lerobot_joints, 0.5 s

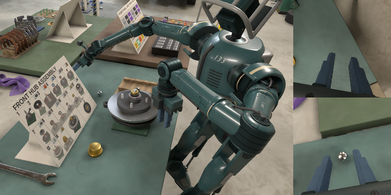R joints 86 59 -119 54 -103 25 44, 610 -621 59, 60 -33 -73, -49 -87 0, 37. L joints 105 48 -88 120 -75 96 -91, 369 169 244, -1 0 -100, -28 96 0, 25. Torso joints 405. Base. Camera 679 826 845, -28 -77 -57, -95 30 6
{"right_j1.pos": 86.3, "right_j2.pos": 59.4, "right_j3.pos": -119.0, "right_j4.pos": 53.6, "right_j5.pos": -103.3, "right_j6.pos": 25.3, "right_j7.pos": 44.0, "right_grip.pos": 34, "left_j1.pos": 104.6, "left_j2.pos": 48.4, "left_j3.pos": -88.3, "left_j4.pos": 120.3, "left_j5.pos": -74.9, "left_j6.pos": 96.2, "left_j7.pos": -90.7, "left_grip.pos": 23, "t1.pos": 405.0, "forward.pos": 0.0, "left.pos": 0.0, "turn_left.pos": 0.0}

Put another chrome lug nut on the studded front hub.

{"right_j1.pos": 84.6, "right_j2.pos": 57.2, "right_j3.pos": -118.6, "right_j4.pos": 49.5, "right_j5.pos": -102.7, "right_j6.pos": 24.5, "right_j7.pos": 44.9, "right_grip.pos": 34, "left_j1.pos": 104.6, "left_j2.pos": 48.4, "left_j3.pos": -88.3, "left_j4.pos": 120.3, "left_j5.pos": -74.9, "left_j6.pos": 96.2, "left_j7.pos": -90.7, "left_grip.pos": 23, "t1.pos": 404.9, "forward.pos": -0.1, "left.pos": -0.2, "turn_left.pos": 0.0}
